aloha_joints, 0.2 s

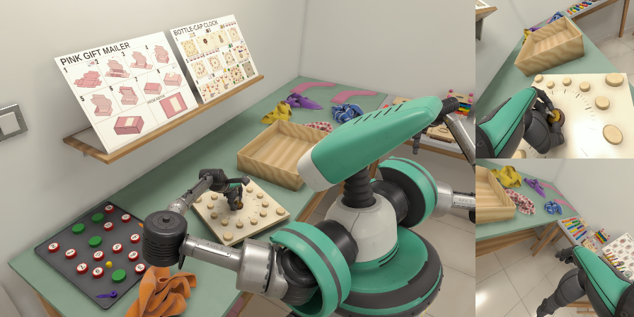R joints 125 138 -67 125 -101 96 -151, 224 -586 207, 1 2 -100, 65 -76 -1, 96, tips 15 -12 123, 21 106 124, 4 106 125, -13 107 122, -28 104 102. L joints 118 43 -108 104 109 -42 0, 519 21 38, -18 -10 -98, -54 84 2, 12, tips 17 -28 106, 17 -65 108, 7 -45 63, -10 -42 56, -22 -41 51. Torso joints 130. Base. Camera -158 595 824, 64 -54 -55, -64 -77 1
[2.064, 0.743, -1.887, 1.816, 1.895, -0.734, -0.005, 0.12, 0.017, -0.028, 0.106, 0.017, -0.065, 0.108, 0.007, -0.045, 0.063, -0.010, -0.042, 0.056, -0.022, -0.041, 0.051, 2.186, 2.414, -1.163, 2.186, -1.754, 1.672, -2.631, 1.00, 0.015, -0.012, 0.123, 0.021, 0.106, 0.124, 0.004, 0.106, 0.125, -0.013, 0.107, 0.122, -0.028, 0.104, 0.102, 0.130, 0.000, 0.000, 0.000]

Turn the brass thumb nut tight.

[1.917, 0.652, -1.720, 1.601, 2.131, -0.995, -0.561, 0.00, 0.018, -0.033, 0.104, 0.019, -0.058, 0.105, 0.007, -0.045, 0.063, -0.011, -0.042, 0.056, -0.021, -0.041, 0.051, 2.186, 2.415, -1.166, 2.185, -1.756, 1.669, -2.632, 1.00, 0.015, -0.012, 0.123, 0.021, 0.106, 0.124, 0.004, 0.106, 0.125, -0.013, 0.107, 0.122, -0.028, 0.104, 0.102, 0.131, 0.000, 0.000, 0.000]
